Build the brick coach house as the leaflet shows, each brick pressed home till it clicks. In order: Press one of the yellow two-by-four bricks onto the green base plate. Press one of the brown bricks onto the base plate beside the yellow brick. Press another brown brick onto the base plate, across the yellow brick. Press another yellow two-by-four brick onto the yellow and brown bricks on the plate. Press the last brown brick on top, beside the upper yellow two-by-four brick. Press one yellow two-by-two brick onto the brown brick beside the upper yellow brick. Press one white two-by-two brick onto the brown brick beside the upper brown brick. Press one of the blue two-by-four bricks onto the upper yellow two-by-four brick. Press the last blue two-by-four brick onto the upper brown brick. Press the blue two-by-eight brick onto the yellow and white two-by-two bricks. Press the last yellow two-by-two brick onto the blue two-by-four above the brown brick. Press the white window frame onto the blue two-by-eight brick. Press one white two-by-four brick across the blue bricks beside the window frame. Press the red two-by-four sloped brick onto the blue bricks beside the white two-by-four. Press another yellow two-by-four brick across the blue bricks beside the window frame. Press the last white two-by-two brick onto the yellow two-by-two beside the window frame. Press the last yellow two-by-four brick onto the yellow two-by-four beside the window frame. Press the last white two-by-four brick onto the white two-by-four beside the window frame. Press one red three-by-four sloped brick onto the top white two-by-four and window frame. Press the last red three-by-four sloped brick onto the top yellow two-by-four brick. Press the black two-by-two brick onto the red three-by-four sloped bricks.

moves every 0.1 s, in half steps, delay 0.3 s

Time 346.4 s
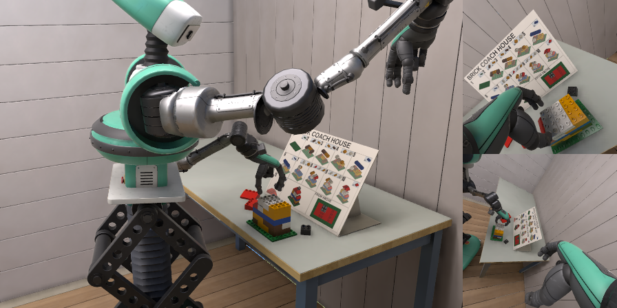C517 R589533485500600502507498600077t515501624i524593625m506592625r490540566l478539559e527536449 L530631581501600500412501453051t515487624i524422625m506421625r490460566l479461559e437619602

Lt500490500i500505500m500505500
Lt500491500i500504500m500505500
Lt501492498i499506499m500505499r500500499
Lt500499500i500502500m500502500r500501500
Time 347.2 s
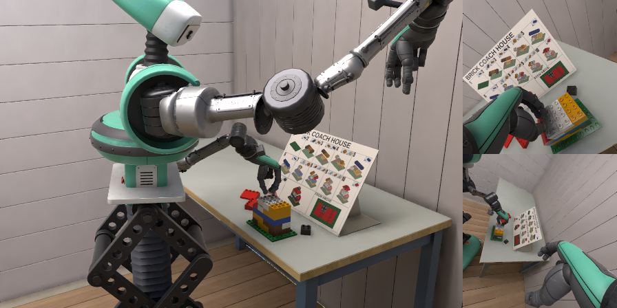C517 R589533485500600502507498600077t515501624i524593625m506592625r490540566l478539559e527536449 L529632581501600500412501453008t515465624i524443625m506442625r490460566l479461559e436619603

L499512502t500501500i500499500m500499500r499500500l500500501
L500512500r500500501l500500501
L500512500
L500512500
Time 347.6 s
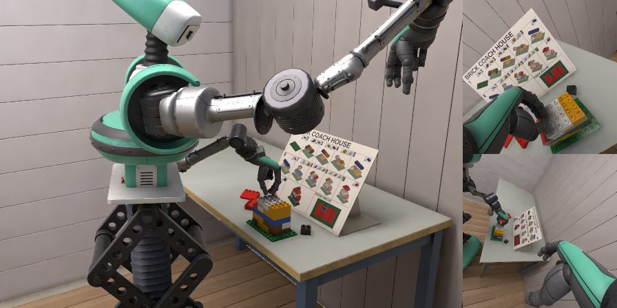C517 R589533485500600502507498600077t515501624i524593625m506592625r490540566l478539559e527536449 L529633581501600500412501453004t515462623i523444624m506443624r490460565l479461559e436619604

L498516499t500501501
L498518499t500498500i500501500
L498522499t500494499i500502500m500500501r500500498l500499498
L498526499t501491497i500503499m500501500r500500497l501500497
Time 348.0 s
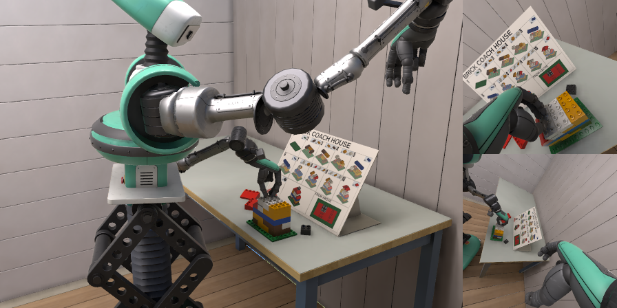C517 R589533485500600502507498600077t515501624i524593625m506592625r490540566l478539559e527536449 L530635581501600500411501453009t515466624i524441625m506442624r490460566l479461560e435619604

L496528499l501500497
L496534499t500492498m500501501r500500497l501499497
L496536499t500491497r500500497l501500497
L496540499t501488497i499503500m500501501l500500498
